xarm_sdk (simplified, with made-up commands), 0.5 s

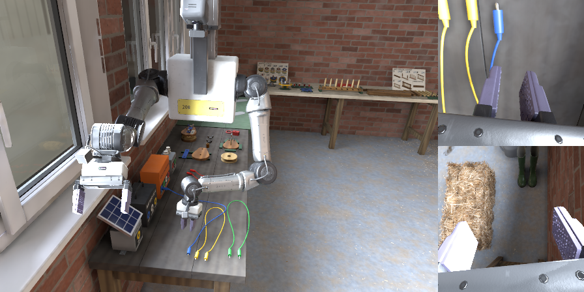R 825 -116 491, 70 12 -71, 18 -98 1, 94. L 376 -7 83, 22 -4 -98, -19 -98 0, 26. Base. Camera 1369 198 919, -91 -8 -42, -10 99 3
right.set_servo_cartesian([825.2, -116.1, 490.9, 179.4, -44.9, 10.6])
right.set_gripper_position(850)
left.set_servo_cartesian([376.2, -6.8, 83.3, 180.0, -12.7, -10.7])
left.set_gripper_position(237)
base.move(0.0, 0.0, 0.0)

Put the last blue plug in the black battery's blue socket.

right.set_servo_cartesian([825.1, -115.9, 491.0, 179.4, -44.9, 10.6])
left.set_servo_cartesian([412.3, 10.5, 82.6, 180.3, -11.9, -1.6])
base.move(-0.1, 0.0, 0.0)
